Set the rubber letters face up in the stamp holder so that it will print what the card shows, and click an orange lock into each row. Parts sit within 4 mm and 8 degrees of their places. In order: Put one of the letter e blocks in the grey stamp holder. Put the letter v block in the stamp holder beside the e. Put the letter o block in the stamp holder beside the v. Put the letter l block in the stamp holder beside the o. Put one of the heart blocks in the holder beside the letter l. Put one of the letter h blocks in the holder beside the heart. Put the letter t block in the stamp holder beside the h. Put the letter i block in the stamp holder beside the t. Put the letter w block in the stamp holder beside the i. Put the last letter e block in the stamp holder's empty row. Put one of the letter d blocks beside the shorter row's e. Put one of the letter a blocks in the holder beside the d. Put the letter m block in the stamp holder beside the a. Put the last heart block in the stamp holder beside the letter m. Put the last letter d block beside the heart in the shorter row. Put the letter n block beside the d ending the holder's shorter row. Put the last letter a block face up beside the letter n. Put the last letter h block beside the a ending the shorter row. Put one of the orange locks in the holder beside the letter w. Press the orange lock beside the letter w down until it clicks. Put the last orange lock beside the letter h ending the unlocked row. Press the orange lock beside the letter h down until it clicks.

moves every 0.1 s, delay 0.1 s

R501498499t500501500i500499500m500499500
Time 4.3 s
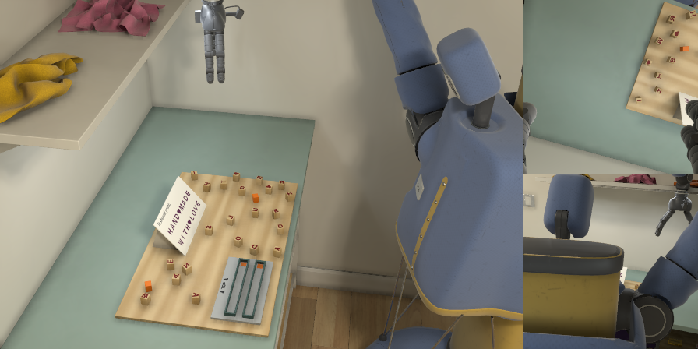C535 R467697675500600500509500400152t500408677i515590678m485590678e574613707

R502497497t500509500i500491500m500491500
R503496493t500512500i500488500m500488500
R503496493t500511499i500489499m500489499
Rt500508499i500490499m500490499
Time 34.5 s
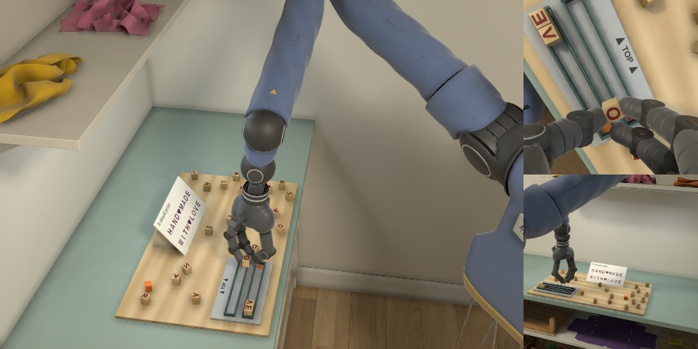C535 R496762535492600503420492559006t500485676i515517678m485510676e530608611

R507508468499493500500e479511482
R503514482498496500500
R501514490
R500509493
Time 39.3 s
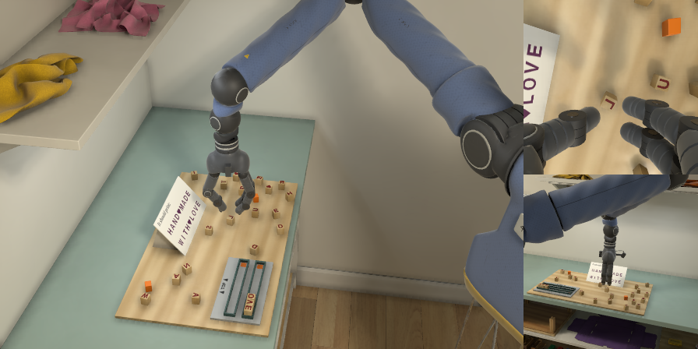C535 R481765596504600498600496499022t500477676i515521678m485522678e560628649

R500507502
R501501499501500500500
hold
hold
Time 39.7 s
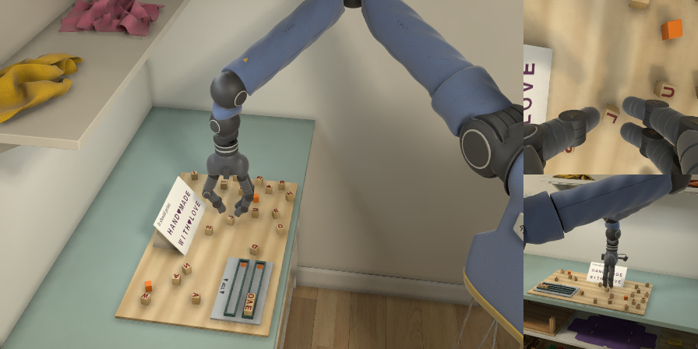C535 R481767597504600499600496496022t500477676i515521678m485522678e560630649

hold
R501502498500498501500
R502507497500497501500
R502510498500497500500
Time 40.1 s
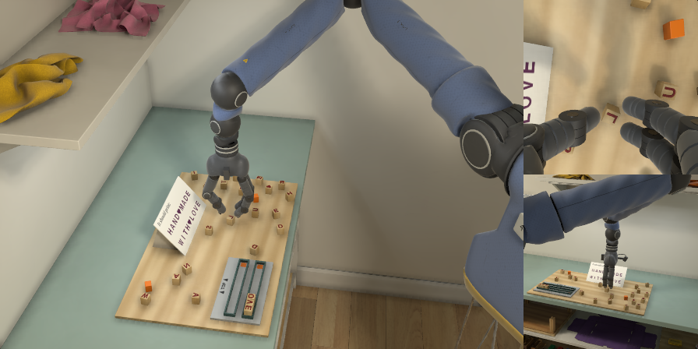C535 R481769596503600499600497499022t500477676i515521678m485522678e560631649

R501511499t500503500i500495500m500496500
R501509500t500504500m500495500
R502505500i500495500m500495500
R502501499t500504501i500495500m500495500
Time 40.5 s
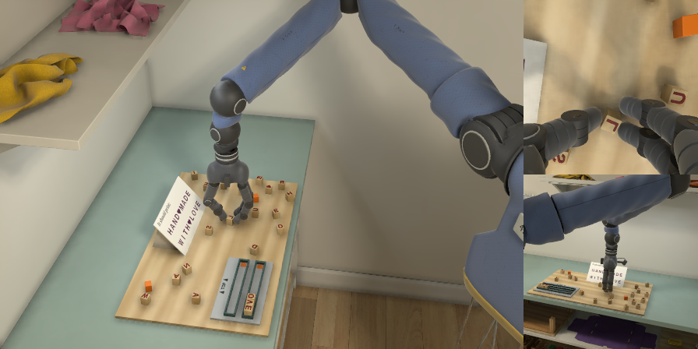C535 R481774596503600499600497500014t500481676i515517678m485517678e558634650

Rt500504501m500496500
Rt500500499i500499500m500499500
Rt500503498i500498499m500497499
R501497499t500505497i500497498m500495497
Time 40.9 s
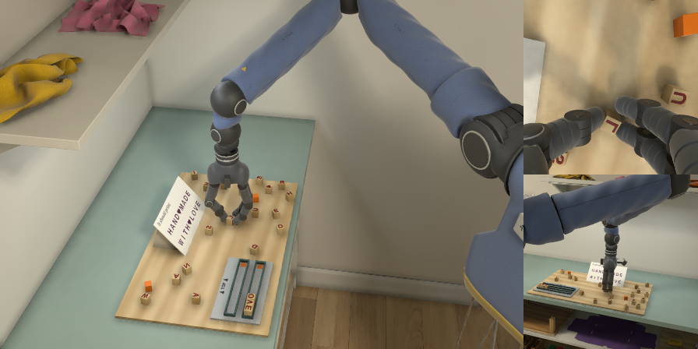C535 R481774596503600499600497500011t500482676i515514678m485516679e558634650

R502491496500499501500t500507497i500495498m500493497
R504483489
R507473474499497500500t500507498i500497499m500493498
R510467460499495499500
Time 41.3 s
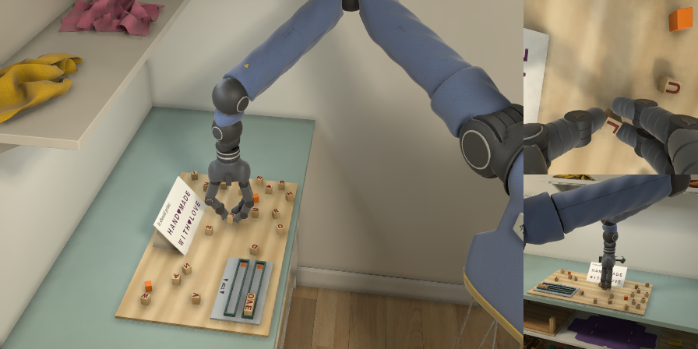C535 R482767591503600498600498503007t500484675i515509676m485516678e559631649

R512476452500494498500m500492497e485500491
R513490451500494498500i500499500m500491497e478507488
R512497451499494498500e476500484
R512498451499495499500
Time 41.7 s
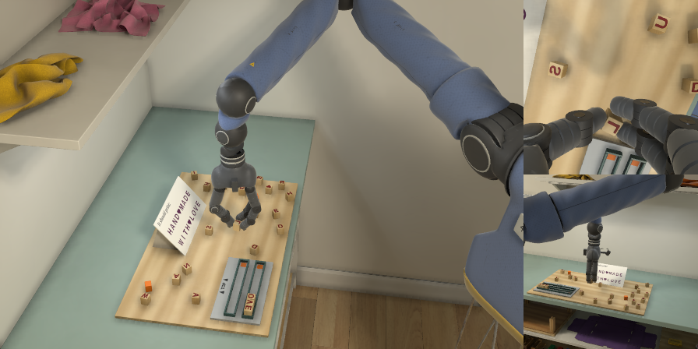C535 R487761570505600499599495512006t500484676i515508676m485517678e551629643

R513498450499495499500
R514499447498494498500
R514499443498493498500
R514499443499493499500
